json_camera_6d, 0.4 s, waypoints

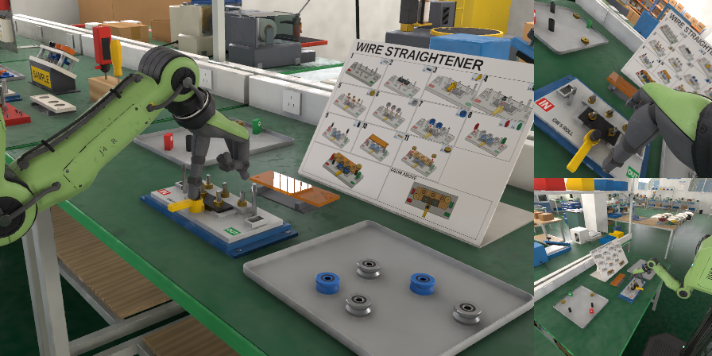R -77 7 970, 0 93 35, 68 -26 69, 69, tips 16 -10 124, 15 105 124, 6 44 74, -10 40 66. Base. Camera 423, 1 -94 -35
{"arm": {"position": [-0.077, 0.007, 0.970], "rotation": [-0.734, -0.244, 0.634, 0.680, -0.258, 0.687], "gripper": 0.069, "thumb": [0.016, -0.010, 0.124], "index": [0.015, 0.105, 0.124], "middle": [0.006, 0.044, 0.074], "ring": [-0.010, 0.040, 0.066]}, "base": [0.000, 0.000, 0.000]}

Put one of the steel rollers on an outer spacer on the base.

{"arm": {"position": [-0.074, -0.005, 0.967], "rotation": [-0.728, -0.246, 0.640, 0.686, -0.256, 0.681], "gripper": 0.053, "thumb": [0.015, 0.005, 0.124], "index": [0.015, 0.094, 0.125], "middle": [0.006, 0.044, 0.074], "ring": [-0.010, 0.040, 0.065]}, "base": [0.000, 0.000, 0.000]}
